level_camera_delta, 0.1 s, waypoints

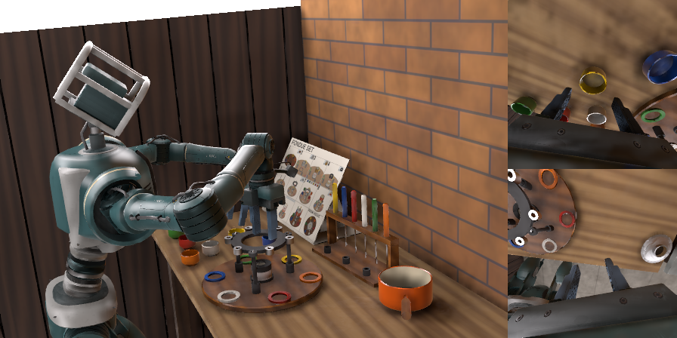R -18 542 1394, -1 100 0, 66 0 -75, 46. L -120 720 1988, -23 96 -13, 51 1 -86, 74. Base. Camera 803, -2 27 96, 100 8 0

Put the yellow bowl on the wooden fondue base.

R495485462499502500500 L500505501500500499500
